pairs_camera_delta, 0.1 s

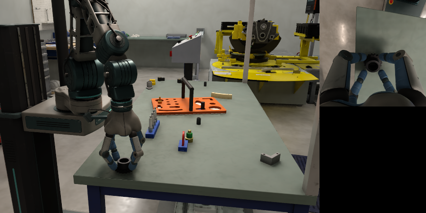R -106 158 852, 0 95 30, 71 -21 67, 54, tips 0 -37 158, 37 0 157, 0 36 158, -37 0 157. Base. Camera 436, 0 -95 -30

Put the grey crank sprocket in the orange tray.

position x=+0 y=+0 z=+0 grip=-5 thumb thumb_x=+0 thumb_y=+5 thumb_z=+0 index index_x=-5 index_y=+0 index_z=+0 middle middle_x=+0 middle_y=-5 middle_z=+0 ring ring_x=+5 ring_y=+0 ring_z=+0 | base forward=+0 left=+0 turn_left=+0.0
